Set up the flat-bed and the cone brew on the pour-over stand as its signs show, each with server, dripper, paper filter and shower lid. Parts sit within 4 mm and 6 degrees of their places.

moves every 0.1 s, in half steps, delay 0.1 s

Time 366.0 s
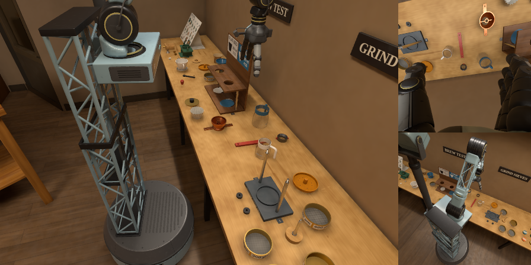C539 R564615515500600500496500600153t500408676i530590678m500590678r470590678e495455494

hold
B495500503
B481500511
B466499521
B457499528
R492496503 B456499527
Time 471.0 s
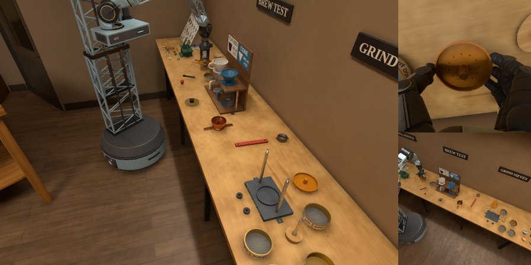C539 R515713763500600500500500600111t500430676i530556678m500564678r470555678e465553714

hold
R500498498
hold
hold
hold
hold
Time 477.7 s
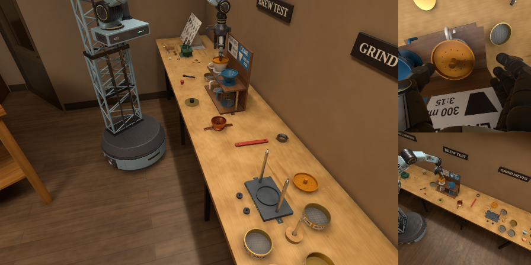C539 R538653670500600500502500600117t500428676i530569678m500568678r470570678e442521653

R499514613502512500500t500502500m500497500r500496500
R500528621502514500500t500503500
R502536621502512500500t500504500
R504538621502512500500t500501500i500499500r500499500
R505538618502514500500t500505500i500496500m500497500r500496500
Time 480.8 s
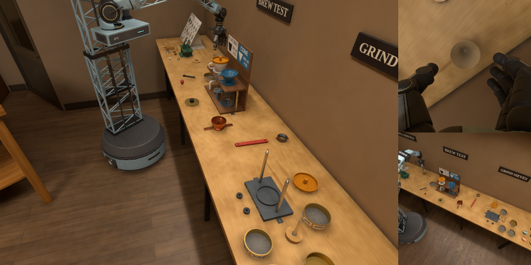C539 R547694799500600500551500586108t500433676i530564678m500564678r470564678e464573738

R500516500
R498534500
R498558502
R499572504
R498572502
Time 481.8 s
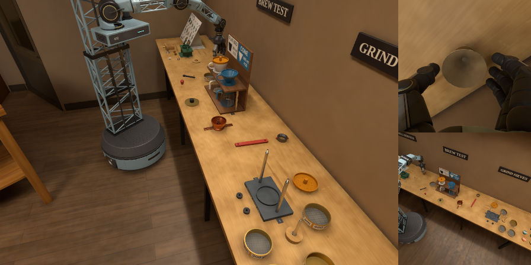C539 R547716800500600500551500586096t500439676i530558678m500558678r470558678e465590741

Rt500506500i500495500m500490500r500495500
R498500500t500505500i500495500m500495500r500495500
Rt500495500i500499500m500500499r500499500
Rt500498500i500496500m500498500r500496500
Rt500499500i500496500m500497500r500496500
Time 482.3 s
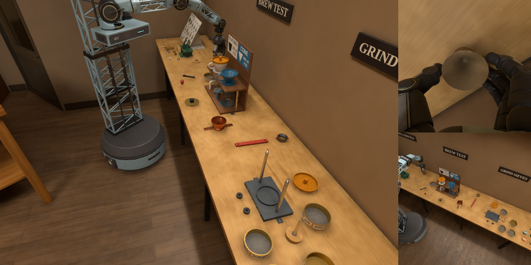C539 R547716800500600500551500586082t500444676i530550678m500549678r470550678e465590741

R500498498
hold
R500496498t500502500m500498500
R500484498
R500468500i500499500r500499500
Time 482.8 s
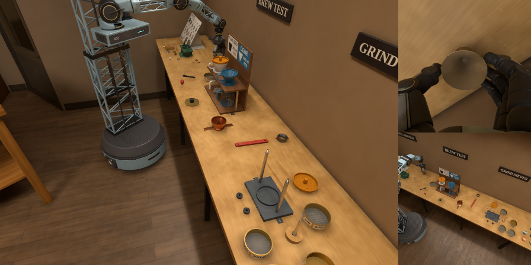C539 R547715800500600500551500586081t500444676i530546678m500547678r470546678e465589741

R500444500m500498500e502460486
R500432498e502452484
R502440498e496456488
R498458500
R499478504t500502500
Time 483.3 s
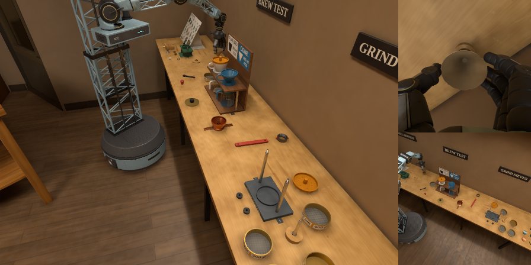C539 R547701800500600500551500586080t500444676i530545678m500547678r470546678e465578738

hold
R500500498
Rm500497500r500499500
R499498494i500499500
R497490480500498500500
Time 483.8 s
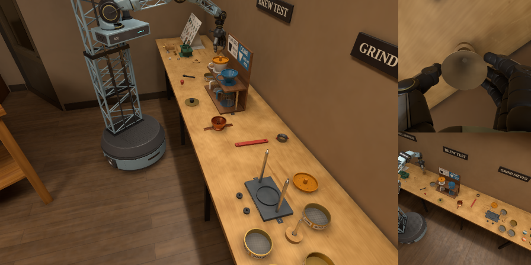C539 R547699800500600500551500586080t500444676i530545678m500547678r470545678e465577738

R497480458500496500500
R494464426502492500500
R491454402502488500500
R490446388500486500500
R489446384500488502500
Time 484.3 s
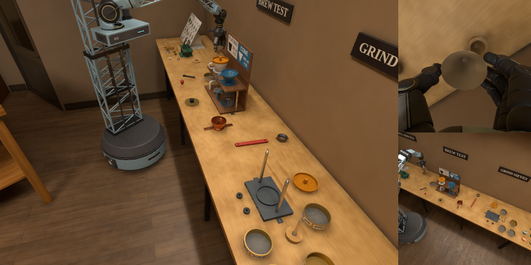C539 R545691782501600500544499590080t500444676i530545678m500547678r470545678e465558722

R489448384500488502500
R491448382500488502500
R491446382498488502500
R491446382498490502500
R491446384500490502500
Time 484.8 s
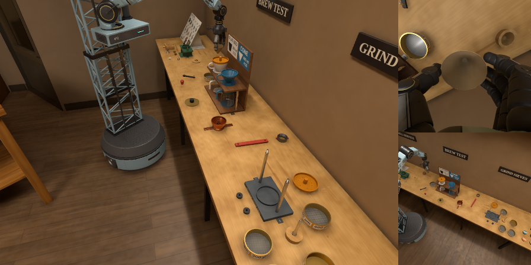C539 R542677750501600500533499594080t500444676i530545678m500547678r470545678e461539699

R491446384500490502500
R491448384500490502500
R489448386500490502500
R491446384498492502500
R491446384498492500500
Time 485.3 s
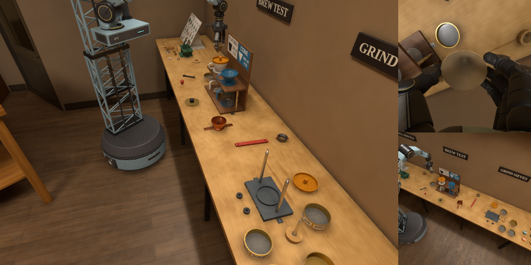C539 R539663719500600501524499597080t500444676i530545678m500547678r470545678e452525678

R489448386500492500500
R491448384500492502500
R493452382500492502500
R497458381500494500500
R498464379500494500500
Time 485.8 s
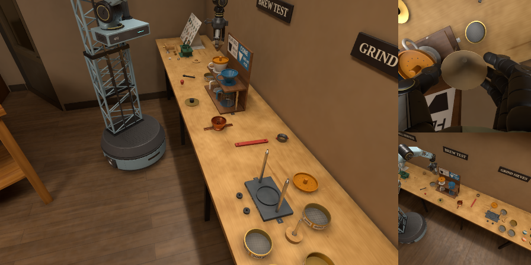C539 R536649687500600501516499599080t500444676i530545678m500547678r470545678e441517660

R502470377500492502500
R508478376498492500500
R510488376498492500500
R514498377500492500500
R518508375500494500500
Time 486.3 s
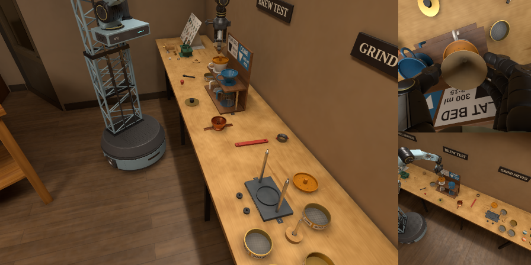C539 R537643656500600500510500600080t500444676i530545678m500547678r470545678e436518647

R522516376500494500500
R527524382500492500500
R529532385498494500500
R530536393498494498500
R526532420
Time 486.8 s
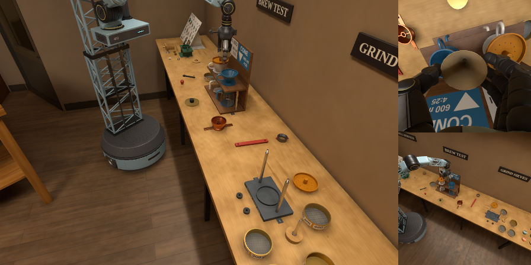C539 R544649620499600501503499600080t500444676i530545678m500547678r470545678e440535630

R517522447498498498500
R507512477
R501502494
hold
hold
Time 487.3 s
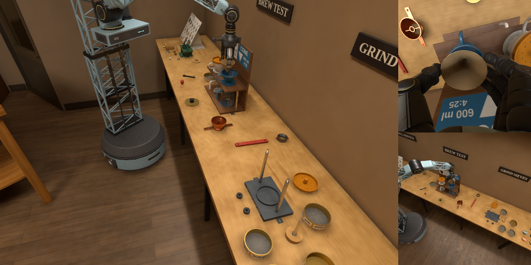C539 R547653610500600500501500600080t500444676i530545678m500547678r470545678e441540627

hold
hold
R501500504
R501500506
hold
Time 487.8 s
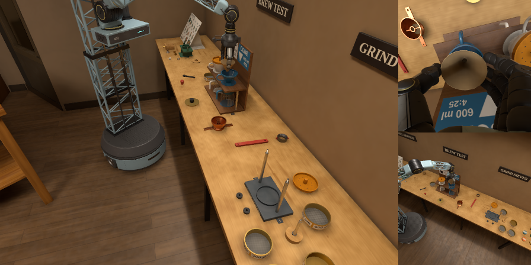C539 R547653610500600500501500600080t500444676i530545678m500547678r470545678e442540627

R500500500
hold
hold
R504508501
R510518503
R517530504
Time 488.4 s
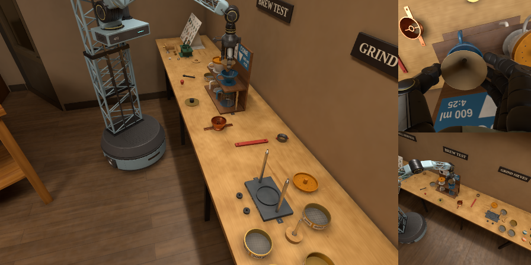C539 R548655611500600500501500600080t500444676i530545678m500547678r470545678e443541628

R518536502
R512538502
R506536501
R502526500
R500516500m500498500
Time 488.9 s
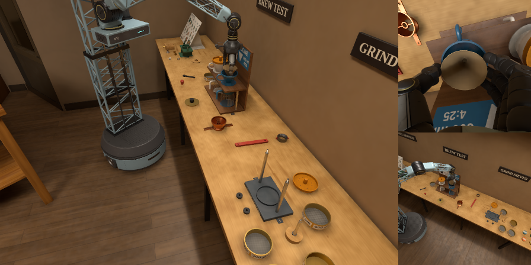C539 R551664611500600500501500600080t500444676i530545678m500547678r470545678e447548628

R498508500t500501500m500499500
R498504500t500499500m500501500
Ri500501500r500501500
R500500502500498500500t500498500i500502500m500501500r500502500
R500498500t500498500m500501500
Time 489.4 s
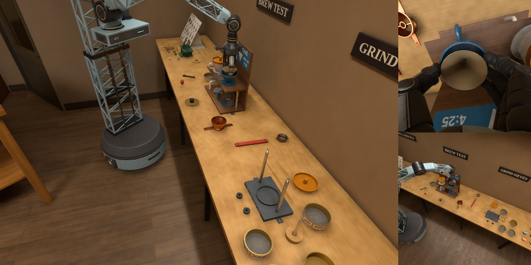C539 R551665611500600500501500600082t500443676i530545678m500548678r470546678e447549628

R500498500500500500500t500496500i500504500m500503500r500504500
Rt500493500i500509500m500509500r500509500
Rt500491500i500514500m500512500r500514500
Rt500494500m500509500r500511500
Rt500498500
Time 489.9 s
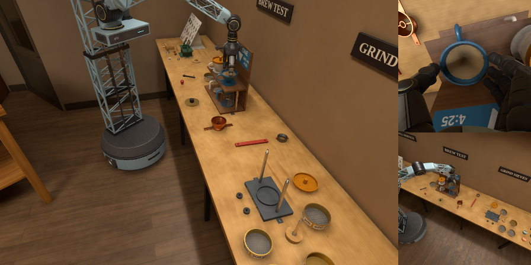C539 R551665611500600500501500600101t500435676i530558678m500559678r470558678e447549628

Rt500501500
Rt500502500
Rt500502500
hold
hold
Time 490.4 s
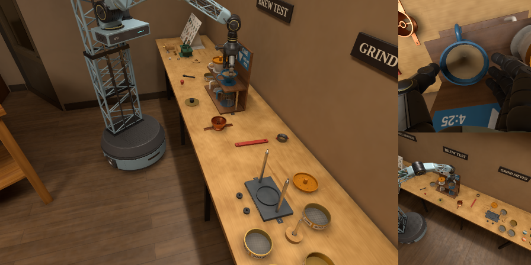C539 R551665611500600500501500600101t500436676i530560678m500560678r470560678e447549628

hold
hold
hold
hold
hold
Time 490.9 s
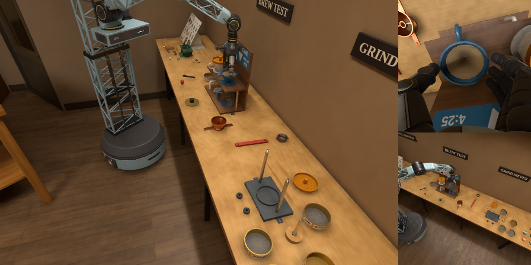C539 R551665611500600500501500600100t500436676i530560678m500560678r470560678e447549628

R500492498
R500480498
R498462500
R496450501t500499500i500502500m500502500r500502500
R483448494498502502500t500495500i500506500m500506500r500506500
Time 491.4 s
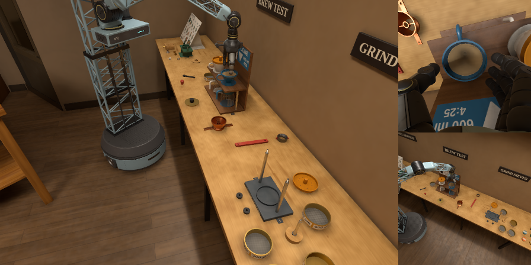C539 R550658611500600500501500600101t500436676i530561678m500560678r470561678e445545628

R468454488496502502500t500492500i500509500m500509500r500509500e473460495
R464468489492502503500t500489500i500511500m500511500r500511500
R468480490490502503500t500488500i500511500m500511500r500511500
R483490496492500503500t500490500i500508500m500509500r500509500
hold
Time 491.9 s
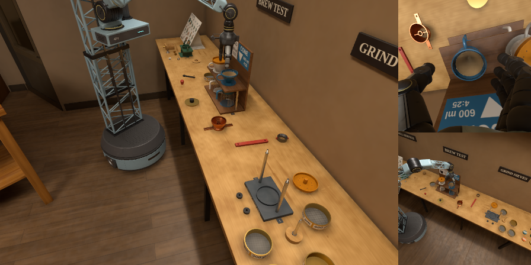C539 R543650609498600494502506600129t500423676i530575678m500575679r470575679e440535629

R499500496
hold
hold
hold
B500500498
B500500489
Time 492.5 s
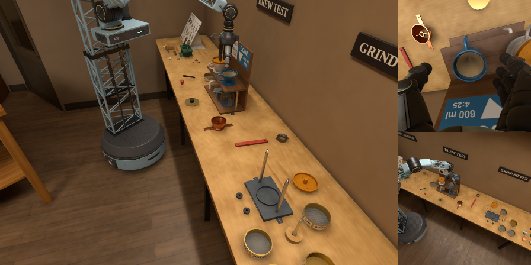C539 R543650608498600494502506600135t500420676i530577678m500577679r470578679e440536629

B500500475
B500500461
R497500494 B500500451
B500500442
R498498498 B500500436
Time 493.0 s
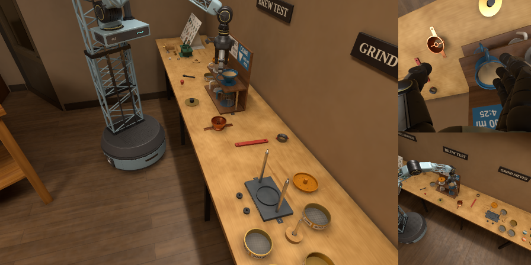C539 R529650582497600494515507599135t500420676i530577678m500577678r470578679e428536615

B500500431
R498500498 B500500430
B500500431
B500500435
B500500441
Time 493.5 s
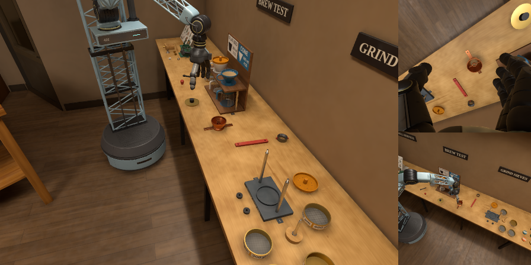C539 R492650537495600495540506592135t500420676i530577678m500577678r470578679e403536595

B500500450
B500500461
R502498504 B500500473
B500500486
R504500503 B501500496
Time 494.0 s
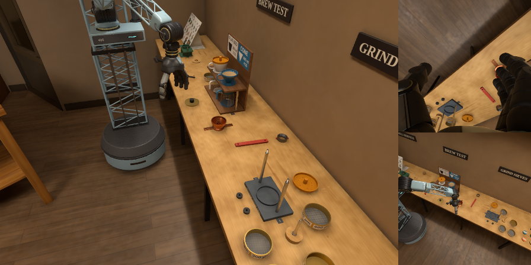C539 R465650516495600496553506584135t500420676i530577678m500577678r470578679e388535587

B505500501
R502500500 B511500501
B516500501
B521500500
B526500500
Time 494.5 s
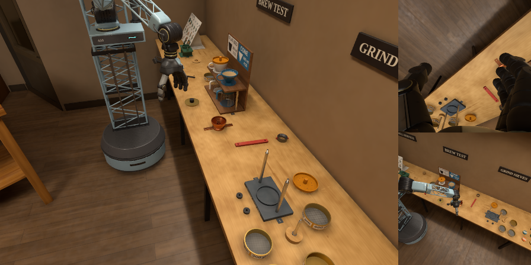C539 R467650511495600496553506584135t500420676i530577678m500577678r470578679e391536581

B531500500
B535500501
B540500501
B545500500
B549500500
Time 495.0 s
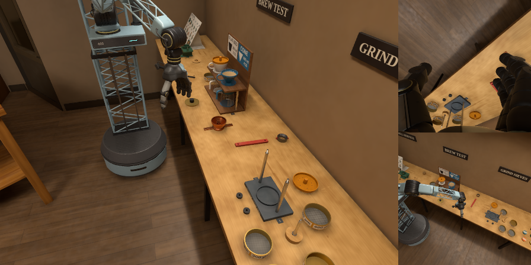C539 R473650493495600496553507584135t500420676i530577678m500577678r470578679e397535562

B552500500
B556500500
B559500500
B562500501
B565500501
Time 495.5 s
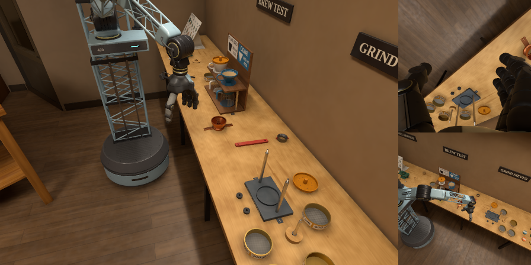C539 R482650464495600496553507584135t500420676i530577678m500577678r470578679e406536532

B568500500
B570500500
B571500500
B572500500
B573500500
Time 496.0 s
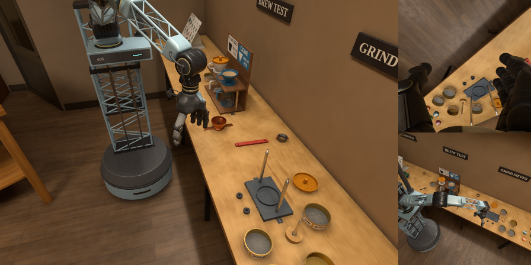C539 R493650428495600496553507585135t500420676i530577678m500577678r470578679e417536495

B574500501
B574500501
B574500500
B573500500
B573500500
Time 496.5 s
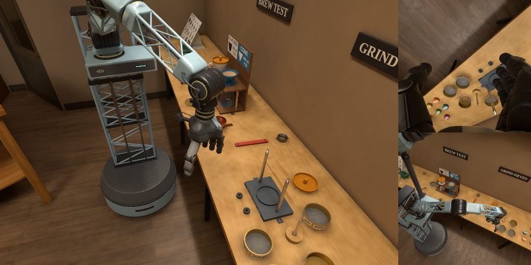C539 R505650389495600496553506585135t500420676i530577678m500577678r470578679e429536457

B571500500
B569500501
B567500501
B565500500
B563500500
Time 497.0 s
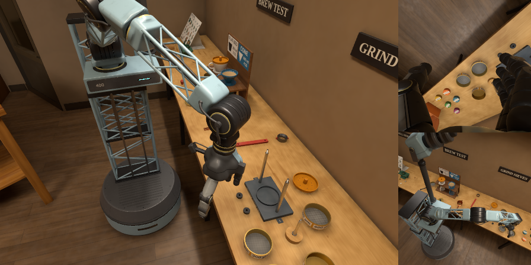C539 R516650357495600496553506585135t500420676i530577678m500577678r470578679e439536428

B560500500
B556500500
B552500500
B548500501
B544500501
